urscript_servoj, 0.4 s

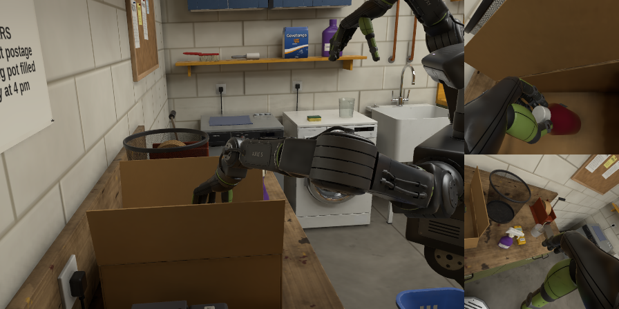R joints 162 0 -88 59 -60 108 -115, 290 60 1421, 0 0 -100, 100 0 0, 96, tips 15 -12 123, 21 106 124, 4 106 125, -13 107 122, -28 104 102. L joints -15 116 11 107 97 -44 19, 473 405 1037, 0 8 -100, -99 15 1, 23, tips 16 -28 124, 22 -65 126, 3 -67 125, -12 -59 122, -28 -61 109. Torso joints 396. Camera -163 1059 1479, 63 -72 -28, -76 -65 -3
servoj([2.8227, 0.0039, -1.5413, 1.0379, -1.0441, 1.8869, -2.0093]) # right
rq_move(0) # right
set_thumb([0.015, -0.012, 0.123]) # right
set_index([0.021, 0.106, 0.124]) # right
set_middle([0.004, 0.106, 0.125]) # right
set_ring([-0.013, 0.107, 0.122]) # right
set_little([-0.028, 0.104, 0.102]) # right
servoj([-0.2556, 2.0223, 0.1980, 1.8761, 1.6890, -0.7751, 0.3257]) # left
rq_move(195) # left
set_thumb([0.016, -0.028, 0.124]) # left
set_index([0.022, -0.065, 0.126]) # left
set_middle([0.003, -0.067, 0.125]) # left
set_ring([-0.012, -0.059, 0.122]) # left
set_little([-0.028, -0.061, 0.109]) # left
set_torso([0.396])

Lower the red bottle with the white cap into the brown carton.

servoj([-0.2546, 2.0209, 0.1959, 1.8793, 1.6837, -0.7731, 0.3289]) # left
rq_move(235) # left
set_thumb([0.018, -0.057, 0.113]) # left
set_index([0.020, -0.046, 0.119]) # left
set_middle([0.004, -0.054, 0.120]) # left
